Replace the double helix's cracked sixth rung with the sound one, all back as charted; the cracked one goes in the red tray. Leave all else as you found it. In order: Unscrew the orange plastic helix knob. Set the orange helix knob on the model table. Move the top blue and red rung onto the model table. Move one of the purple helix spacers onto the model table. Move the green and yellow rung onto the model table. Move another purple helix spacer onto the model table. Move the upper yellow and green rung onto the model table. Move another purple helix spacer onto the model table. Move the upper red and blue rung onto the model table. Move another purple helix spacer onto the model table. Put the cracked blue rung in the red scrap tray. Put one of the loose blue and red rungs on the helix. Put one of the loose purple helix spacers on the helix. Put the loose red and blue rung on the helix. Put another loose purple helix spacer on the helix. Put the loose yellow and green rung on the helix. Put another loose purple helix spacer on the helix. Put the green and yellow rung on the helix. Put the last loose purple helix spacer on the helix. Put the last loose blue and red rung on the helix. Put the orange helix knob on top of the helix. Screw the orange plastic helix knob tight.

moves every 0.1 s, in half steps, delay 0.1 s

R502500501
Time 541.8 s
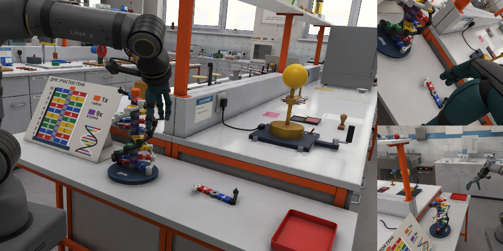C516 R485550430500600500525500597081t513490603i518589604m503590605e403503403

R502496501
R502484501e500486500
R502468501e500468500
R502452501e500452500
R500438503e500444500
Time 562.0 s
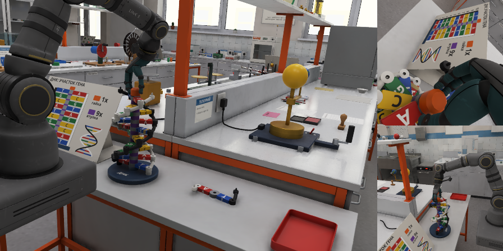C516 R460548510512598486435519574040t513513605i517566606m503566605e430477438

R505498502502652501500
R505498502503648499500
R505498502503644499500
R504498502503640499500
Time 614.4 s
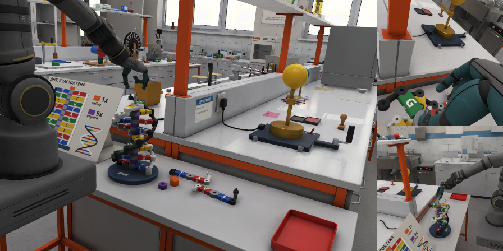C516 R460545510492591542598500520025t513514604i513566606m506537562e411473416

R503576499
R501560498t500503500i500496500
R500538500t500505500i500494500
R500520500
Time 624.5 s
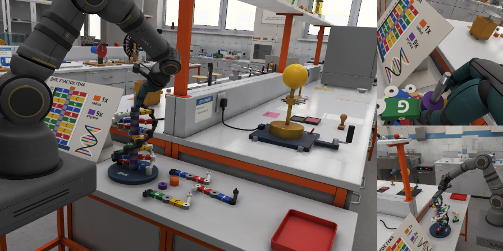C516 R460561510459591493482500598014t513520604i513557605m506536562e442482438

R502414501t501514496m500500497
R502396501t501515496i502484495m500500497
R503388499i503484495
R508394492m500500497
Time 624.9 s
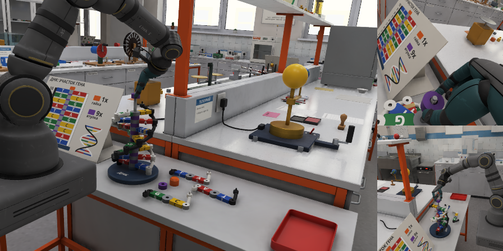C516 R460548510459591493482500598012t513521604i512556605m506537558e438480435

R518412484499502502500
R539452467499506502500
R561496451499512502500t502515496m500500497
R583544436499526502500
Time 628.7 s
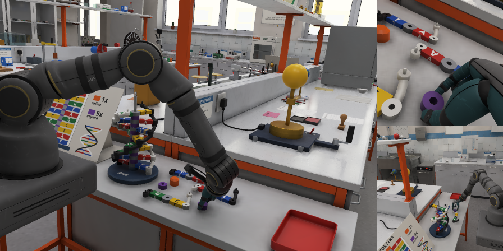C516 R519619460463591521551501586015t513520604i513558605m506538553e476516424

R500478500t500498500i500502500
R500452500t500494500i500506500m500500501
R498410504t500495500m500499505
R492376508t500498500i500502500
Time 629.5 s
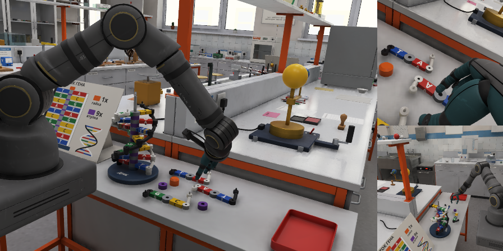C516 R516593464464591520549501587024t513514604i513565605m505537560e467499425

R409368582501480503500
R405370585501478503500
R406370588502476501500
R407372590501476503500
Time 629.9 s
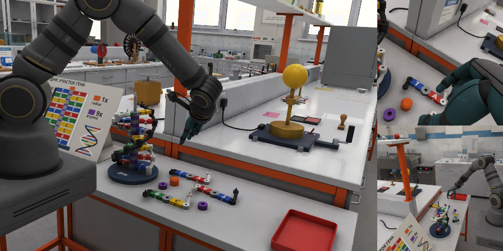C516 R502572476462591516540501592025t513513604i513565605m505537562e452486428

R406374594501472503500
R403380595499468502500
R394394600500456500500
R385414602500444500500
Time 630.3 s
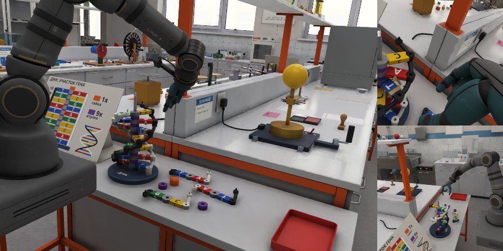C516 R486552490459591510525501597025t513513604i513565605m505537562e439478428

R379440600501430503500
R382464594501424503500
R401484576501430503500
R423496555501444503500
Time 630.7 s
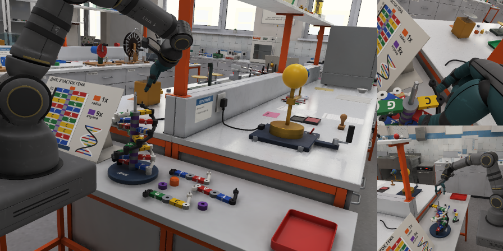C516 R468543505458591495489501599025t513513604i513565605m505537562e436478432

R453500532502466501500
hold
hold
hold
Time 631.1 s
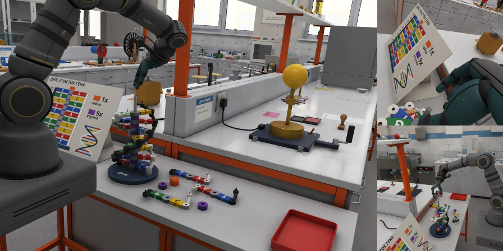C516 R460543510460591487470500595025t513513604i513565605m505537562e439480437

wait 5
R502500501
hold
hold
hold
R503516499
R503536499499498502500
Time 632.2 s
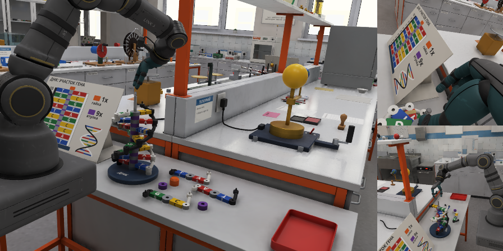C516 R460543511460591487470500595025t513513604i513565605m505537562e439480437

R503562499
R503582499
R502590501
R500590500
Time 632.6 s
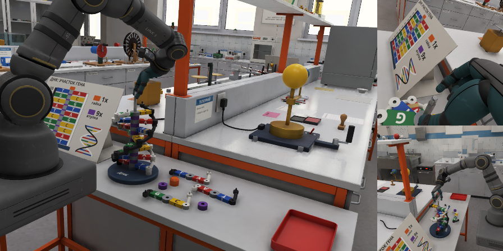C516 R460552510459590486469500595025t513513604i513565605m505537562e441482439

R500574500
R501556498t500503500i500497500
R501534498t500505500i500495500
hold
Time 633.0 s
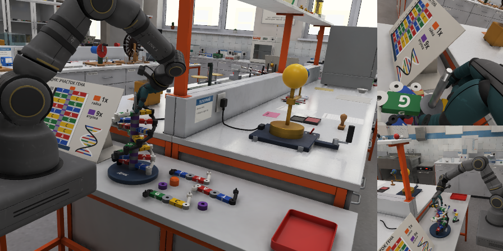C516 R460564510459590486469500595024t513514604i513564605m505537562e445485441

R500508500t500504500i500495500
Rt500504500i500495500
Ri500495500
R502496501t500504500i500499500
R500482500t500503499i500496499
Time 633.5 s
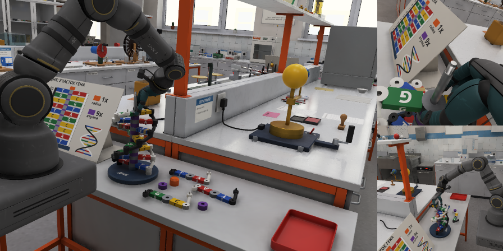C516 R460565510459590486469500595016t513519604i513559606m505537562e446486442

R500464500t501507499i501491498m500500498
R500434500t501511497i502487496m500500497
R500410500i501488497
R503390499t501513497i501488497m500500497
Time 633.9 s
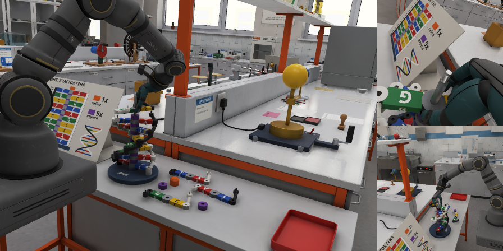C516 R460561510459590487469500595015t513520604i513557605m505537561e444484441

R503380499
R507384494500502500500t501512497m500500497
R516398489500504500500
R539436471500510500500
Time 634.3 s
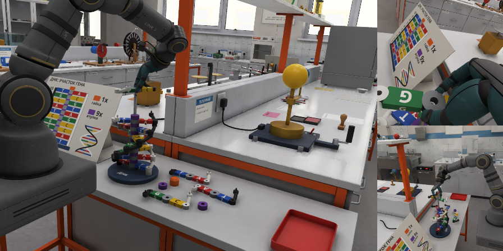C516 R460543510460591487469500595014t513520604i513557605m505537558e439481437

R566478455500518500500m500500498
R594526437499526502500
R614562426499534502500
R622592423500538500500i502487497m500500498
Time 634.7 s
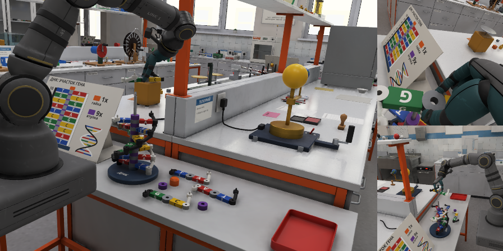C516 R469537505459591490477500597014t513521604i513558605m505537555e439480434

R624608422500540500500
R624616424500542500500
R621620425498542499500m500501499
R622620423498544499500
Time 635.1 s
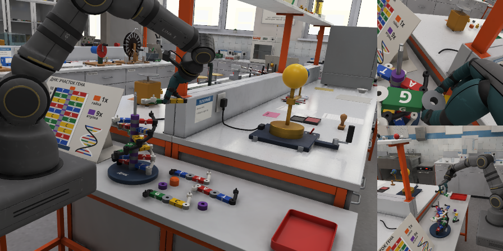C516 R488552493457590499498500600014t513520604i513557605m505537554e447484433

R620620422499546497500
R618620421499550497500
R615620418499554497500
R613620417501556498500e564566480
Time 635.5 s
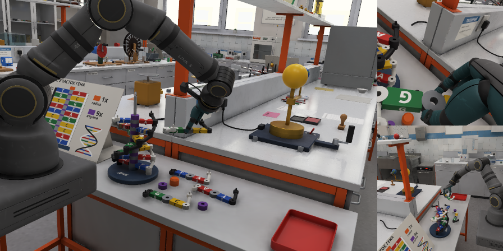C516 R507571482458590509522500598015t513520604i513557605m505538553e459492431

R612620414501560498500
R611620412500562500500
R610618411498564499500
R606614414498562499500
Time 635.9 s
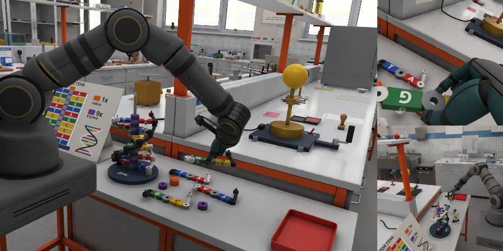C516 R525590469463590522551500586015t513520604i513557606m505538553e469503427

R597608420499560497500
R579588435499550497500
R561566451499538497500
R537538471501524498500
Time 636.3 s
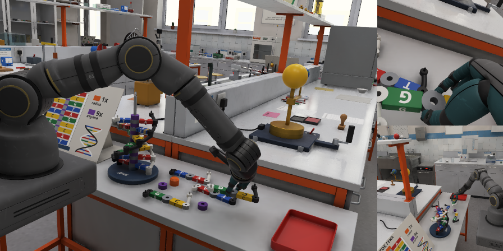C516 R541607456471590532575501566015t513520604i513557606m505538553e476516422

hold
R508506497
hold
hold
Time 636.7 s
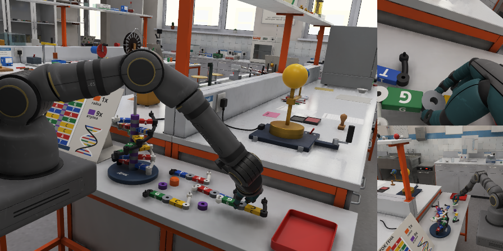C516 R546612453475590535582500558015t513520604i514557606m505538553e478521420

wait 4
R499498502
hold
hold
R497514501498502499500
R497530501499502497500
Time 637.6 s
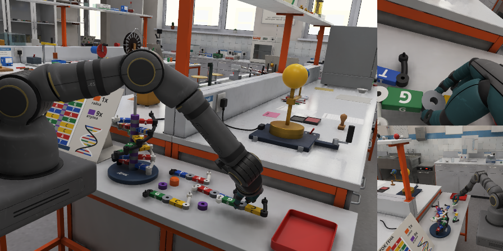C516 R546612453475590535582500558015t513520604i514557606m505538553e478521420

R497538501
R499536502t501509498i501491497
R499524502t500503499i500497499
Rt500499500i500501500
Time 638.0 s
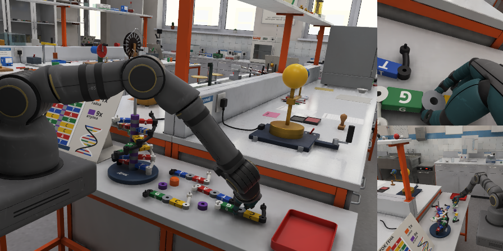C516 R546618453476591535582499557015t513520604i514557605m505538553e479523420

R500506500t500499500i500501500
R500498500t500498500i500502500
R500478500t500498500i500502500
R499450502t500494500i500507500m500500501
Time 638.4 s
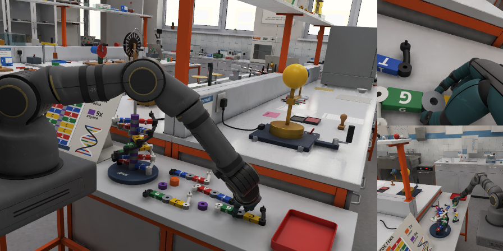C516 R546619453477591535582499557018t513518604i513560605m505538553e479525420

R497408503t500495500i500506500m500499505
R490374509500496500500t500498500i500503500m500500505
R464358526500482500500m500500505
R435360548499468502500m500500505
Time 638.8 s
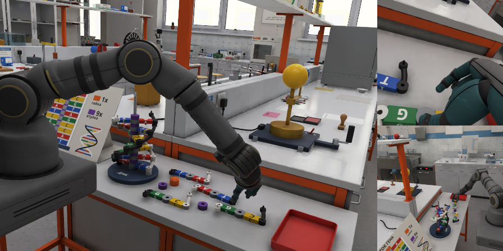C516 R545605454477591535582499558025t513514604i513565605m505537557e476516420

R408372569499454502500
R389384582499448502500m500499503
R381392591499446502500i499500500
R377396594501448503500m500500501
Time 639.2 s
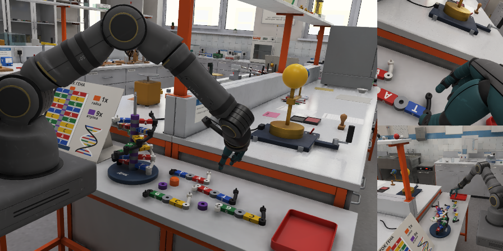C516 R531585464470591528567499574023t513514604i513564605m505536562e468500424

R376396596501452503500
R376396596499460502500
R378394597499468502500
R378394597499474502500
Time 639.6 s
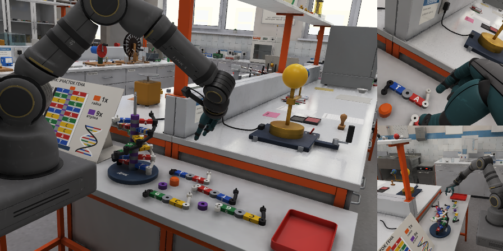C516 R512569478464591520547499588024t513514604i512565605m505536562e456488428

R376398598499480502500
R372404596499484502500
R366416596501488503500
R359426591
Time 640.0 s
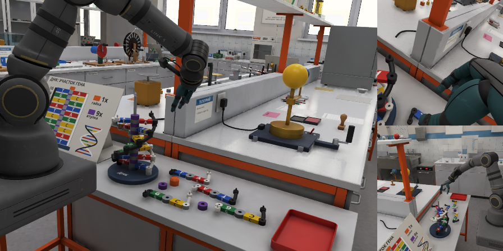C516 R492553493462591515537500593024t513514604i512565605m505536562e441479429

R355442585501494503500
R357456575
R377472559500498500500
R406482544
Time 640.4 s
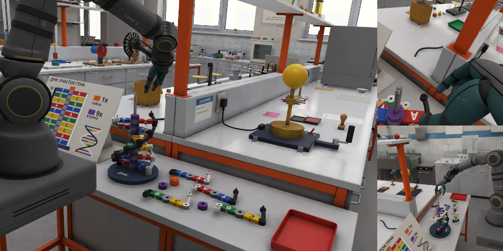C516 R470544506460591515534500594024t513514604i512565605m505536562e428475427

R443492525
hold
hold
hold
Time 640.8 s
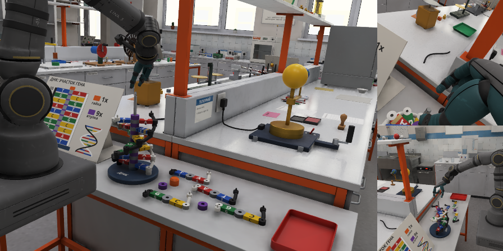C516 R460542510461591515534500594024t513514604i512565605m505536562e422474425

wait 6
R504500502
hold
hold
hold
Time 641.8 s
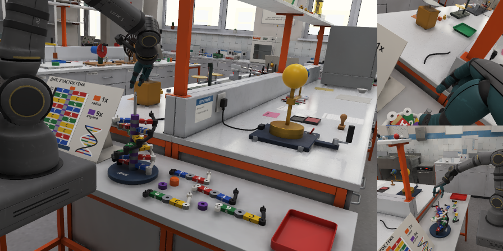C516 R460542510461591515534500594024t513514604i512565605m505536562e422474425

hold
R501518498
R501542498
R501572498499500502500
R502592501
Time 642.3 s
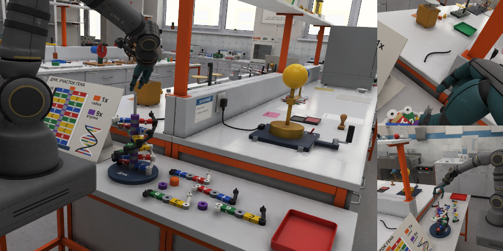C516 R460546510461591515534500594024t513514604i512565605m505536562e422474425

R502604501
R502602501
R501586498
R501564498t500502500i500497500
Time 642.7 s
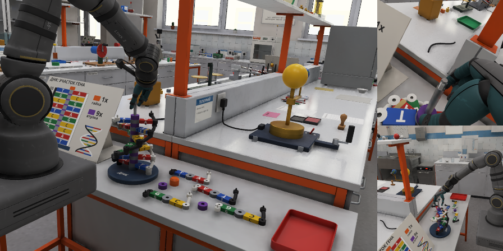C516 R460561510460590514534500594024t513514604i512565605m505536562e429475430

R501540498t500504500i500495500
R501522498t500504500i500495500
Rt500504500i500494500
Rt500504500i500494500
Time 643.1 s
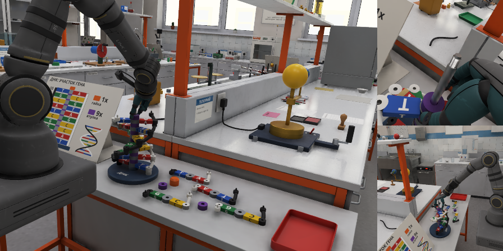C516 R460568510460590514534500594018t513518604i513560606m505536562e433477432

Ri500494500
R502498501t500503500i500499499
R500484500t500504500i500500499
R500466500t500504499i501492498
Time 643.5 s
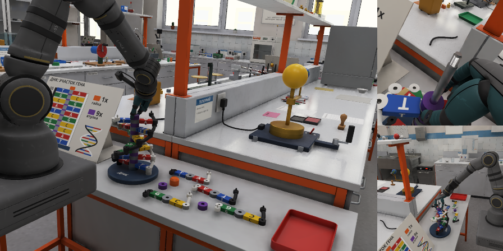C516 R460568510460591514534500594014t513520604i512558606m505537562e433477432

R500434500t501510498i502485497m500500497
R502410501t501514496i503480495
R500390500t501515496
R500378500t501516495m500500497
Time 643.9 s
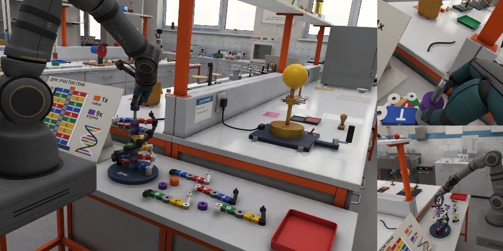C516 R460558510460591514534500594012t513521604i513555605m505537560e429475430

R501378498
R505386498m500500497
R521418496m500500497
R542460495
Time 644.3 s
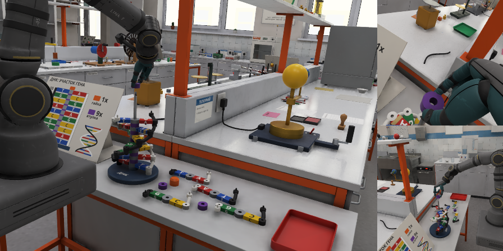C516 R460540510460591514534500594012t513521604i513555606m505537557e422474425

R571514492
R596558490t502516496m500500498
R614594489500504500500
R621618493500510500500
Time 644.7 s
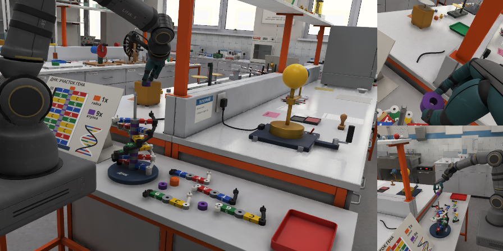C516 R471541509460590514534501594012t513521604i513555606m505537554e426474427

R621632494501516498500m500501499
R618640496501518498500
R617644493501518498500
R619644489500518500500
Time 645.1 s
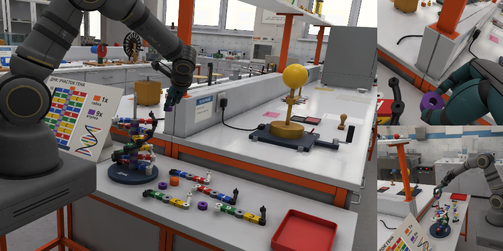C516 R490561508461590517541501591013t513521604i513555606m505538553e442481435

R621642484500516500500
R621640479501514498500
R621638473501510498500
R621636468501508498500
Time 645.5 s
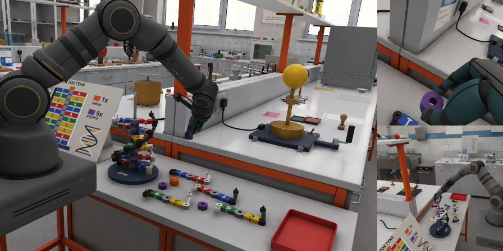C516 R509583506462590520548501588013t513521604i513555606m505538553e459495440

R619632468501506498500
R612624469501506498500
R593604473
R568578480
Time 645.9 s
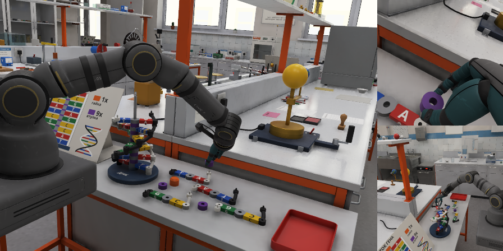C516 R527604501462590521550501586013t513521604i513555606m505538553e473517441

R540548489
hold
R509508500
hold
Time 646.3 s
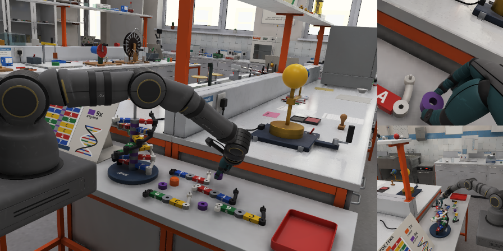C516 R534612499463590521551500586013t513521604i513555606m505538553e476533441

hold
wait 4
R498498499
hold
hold
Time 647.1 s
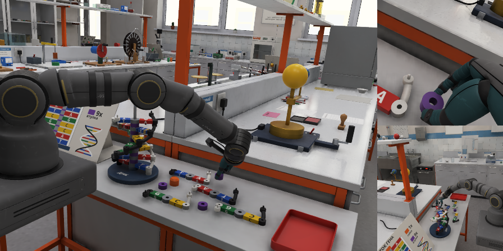C516 R534612500463590522551500586013t513521604i513555606m505538553e476533441

hold
hold
R502516501498500499500
R502532501
R502540501
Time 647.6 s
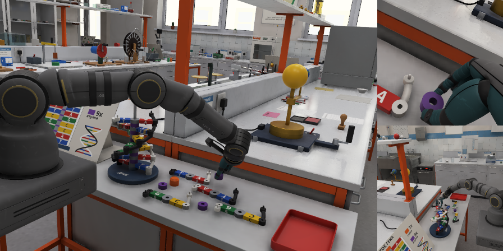C516 R534612499463590522551500586013t513521604i513555606m505538553e476533441

R501534503t502513497i501488497
R501524503t500504499i500496499
Rt500499500i500501500
R500506500
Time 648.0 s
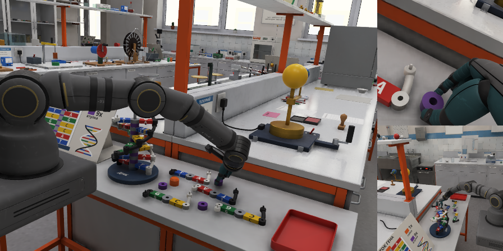C516 R534618500463591521551501586013t514521604i513555606m505538553e476539441

R500500500t500498500i501501500
R500480500t500498500i501502500
R500454500t500494500i501507500m500500501
R498416499t500494500i500508500m500499505
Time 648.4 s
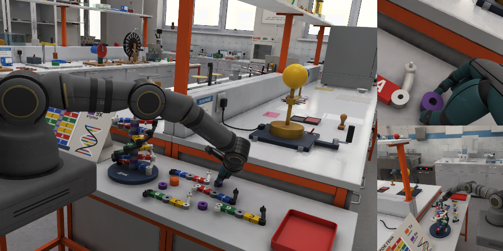C516 R534618500463591521551501586017t513518604i513557606m505538553e476539441

R493384501t499499500i499502499m500500505
R474364504498494499500t499497500i499503499m500500505
R448356508498486499500t499499500m500500505e463368505
R418360512500476500500
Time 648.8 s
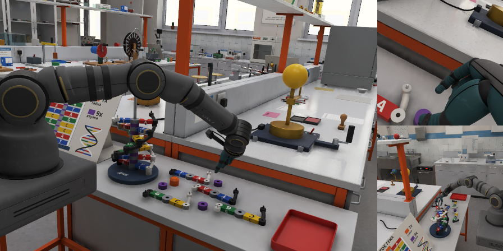C516 R534603500464591521551500586023t513514604i513563605m505537558e475525441

R396368517500470500500m500499503
R379380521499468502500
R370388526499466502500m500500501
R364398531499466502500
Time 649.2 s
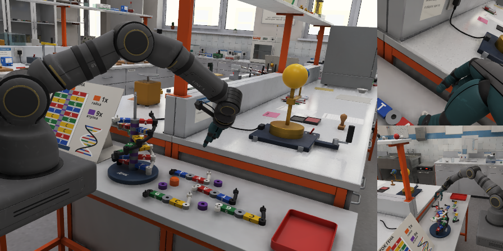C516 R520582502462591516539500592025t512513604i513565605m505536562e466504441

R359404536501466503500
R356410534501466503500
R354412534501464503500
R354412527499464502500
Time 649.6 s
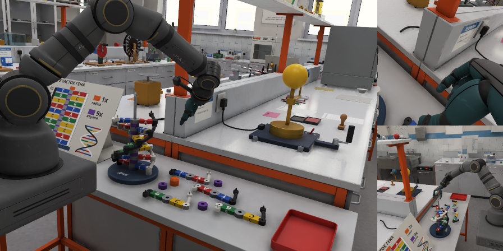C516 R498566507460591509523500597025t512513604i513565605m505537562e454490439

R355410521499464502500
R360412514499464502500
R371416509499466502500
R395432504499472502500
